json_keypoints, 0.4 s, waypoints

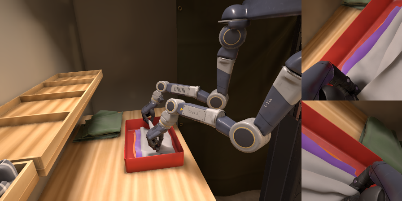R 452 -405 78, -11 1 -99, 99 -10 -11, 0, tips 16 43 124, 24 49 125, 6 47 125, -10 43 56, -22 41 51. L 444 -156 74, -10 3 -99, -95 28 11, 0, tips 15 -45 124, 25 -51 126, 6 -45 123, -11 -43 56, -22 -42 51. Base. Camera 529 587 596, -8 -93 -35, -99 11 -6
{"right": {"points": [465.5, -406.3, 197.3, 442.5, -404.0, 79.1, 462.3, -405.9, 76.9], "thumb": [15.5, 43.4, 123.5], "index": [24.5, 49.0, 125.3], "middle": [6.0, 46.5, 125.1], "ring": [-10.0, 43.3, 55.7], "little": [-21.9, 41.5, 50.9]}, "left": {"points": [456.4, -160.0, 193.3, 434.3, -153.2, 75.1, 453.4, -158.8, 72.9], "thumb": [14.8, -45.2, 123.7], "index": [25.4, -51.2, 126.0], "middle": [5.6, -45.3, 123.1], "ring": [-10.5, -43.0, 55.8], "little": [-21.9, -42.0, 50.9]}, "base": [0.0, 0.0, 0.000]}

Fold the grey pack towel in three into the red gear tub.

{"right": {"points": [484.9, -407.2, 187.1, 458.8, -404.2, 69.5, 478.5, -406.1, 66.8], "thumb": [21.4, 82.8, 98.7], "index": [15.9, 25.9, 113.3], "middle": [3.3, 26.4, 110.5], "ring": [-10.2, 43.5, 55.6], "little": [-21.5, 41.5, 50.9]}, "left": {"points": [472.2, -161.0, 186.7, 447.2, -153.5, 69.2, 466.2, -159.0, 66.5], "thumb": [21.5, -85.5, 97.6], "index": [16.5, -27.3, 113.7], "middle": [3.8, -29.4, 112.2]}}
